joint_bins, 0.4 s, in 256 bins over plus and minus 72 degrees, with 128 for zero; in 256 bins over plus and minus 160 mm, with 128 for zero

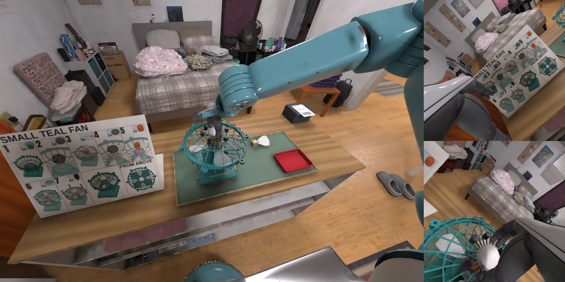R joints 130 32 -120 118 68 -64 93, 510 -121 225, 0 0 -100, 100 0 0, 60, tips 15 9 124, 24 84 126, 6 84 125. L joints -6 64 69 138 89 -111 24, 300 427 317, 0 0 -100, -100 0 0, 96, tips 15 12 123, 21 -106 124, 4 -106 125. Torso joints 273. Base. Head -14 46. Camera 160 -20 549, 68 -17 -72, -25 -97 0

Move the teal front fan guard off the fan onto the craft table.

128 128 128 128 128 128 128 95 128 138 128 128 118 128 128 117 128 128 128 128 128 128 128 128 255 128 128 128 128 128 128 128 128 128 128 128 128 128 128 128
